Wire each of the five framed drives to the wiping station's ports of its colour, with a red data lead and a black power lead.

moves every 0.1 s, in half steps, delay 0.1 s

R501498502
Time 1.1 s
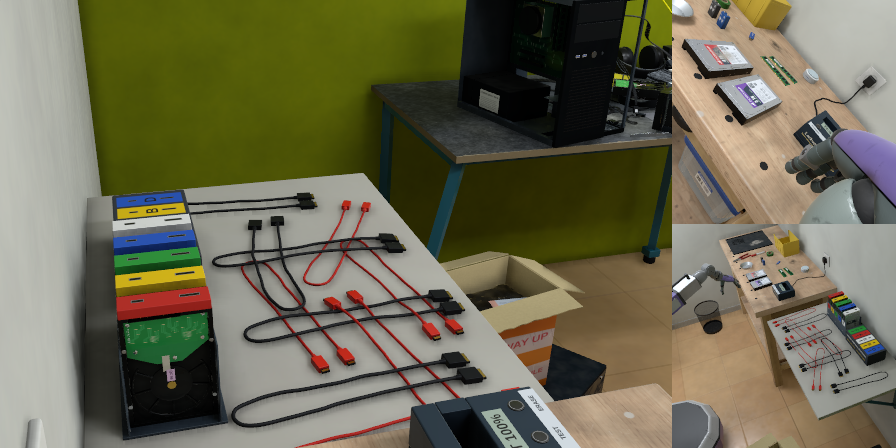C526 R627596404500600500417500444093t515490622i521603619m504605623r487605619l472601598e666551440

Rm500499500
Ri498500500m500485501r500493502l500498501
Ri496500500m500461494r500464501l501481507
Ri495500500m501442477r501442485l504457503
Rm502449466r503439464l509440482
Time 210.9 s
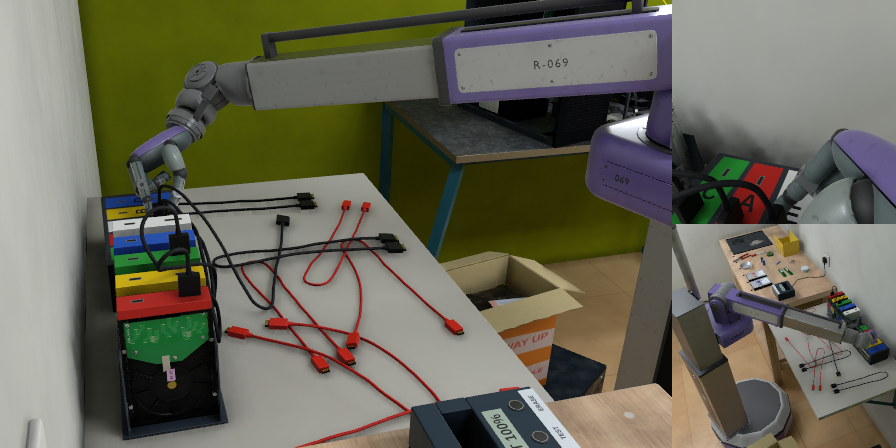C526 R435630523521575438405500468003t516530622i516563622m507533570r492529564l483531556e473590555

Rt500522492i503481495
Rt501525490i504478493
Rt501528488i504474491
Rt501529487i504473490
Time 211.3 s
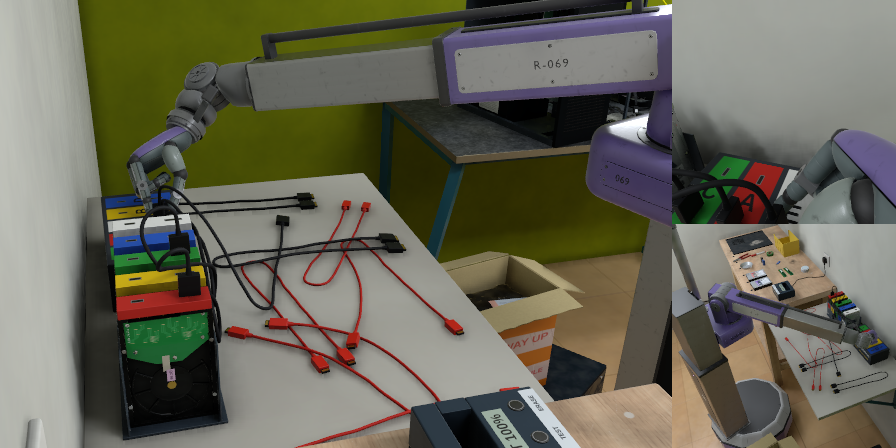C526 R435630523521575438405500468003t516530622i516563622m507533570r492529564l483531556e473590555

Rt502527489i501476492
R500500500507500501500t503525490i498479492
R499500503519500507500t503523491i498480493
R499498503527500510500
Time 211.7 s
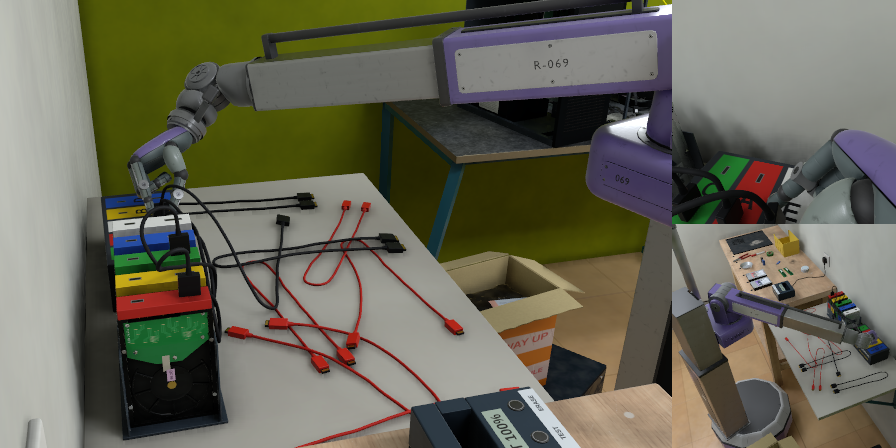C526 R436631523521576439405501468002t514531622i522563623m507533570r492529564l483531556e473590555

R500498500532500512500t503521492i500480494
R501500497532500512500t504520493i503481495
R503500496532500512500
R503502496527500510500
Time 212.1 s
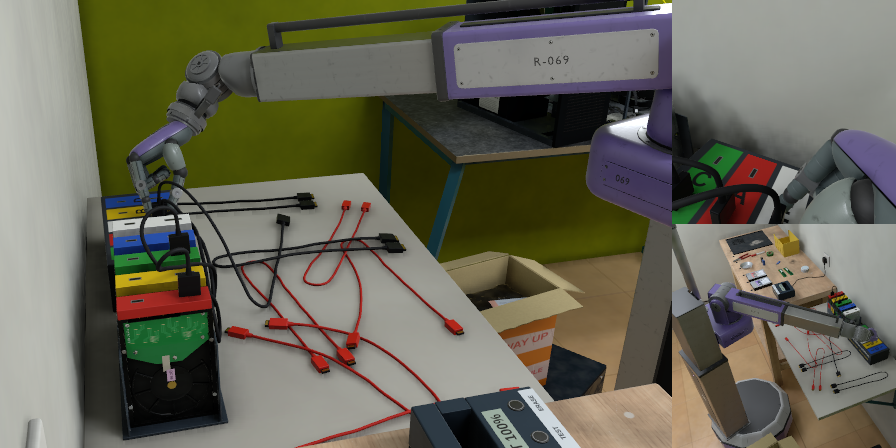C526 R435630523516587454405500468003t515531622i516564623m507533570r492529564l483531556e475584549

R503504496
R501504497507500501500t501519493i501481495
hold
hold
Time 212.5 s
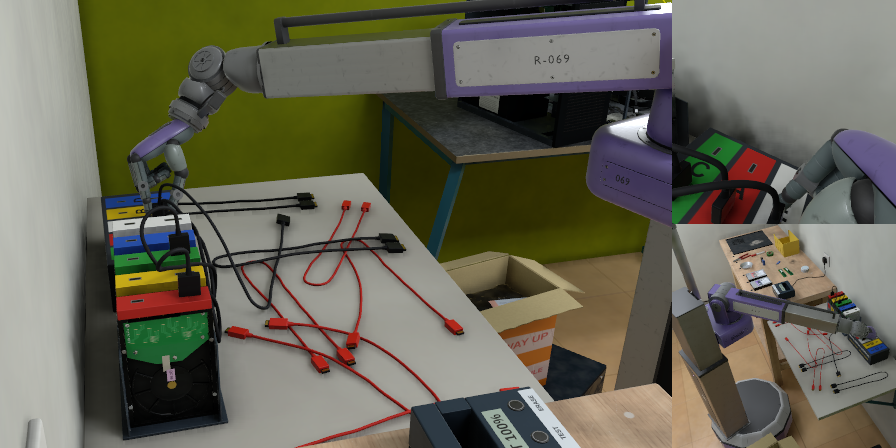C526 R435630523512592464405500468003t516531622i517564623m507533570r492529564l483531556e478581544

hold
hold
R501506502i503483495
R499506503t503530486i505473490m500500501
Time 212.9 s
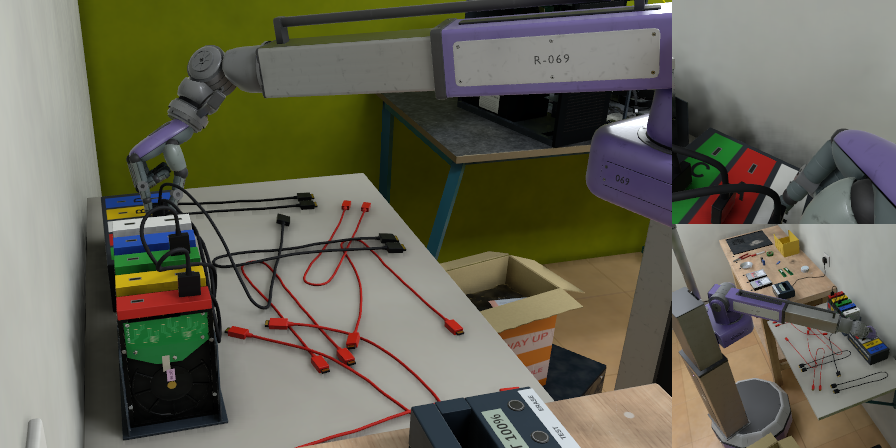C526 R435630523512593464405500468003t516530622i516563622m507533570r492529564l483531556e478581544

R502506504t504536481i507465485
Rt504537480
Ri507464484
R503508501m500500499
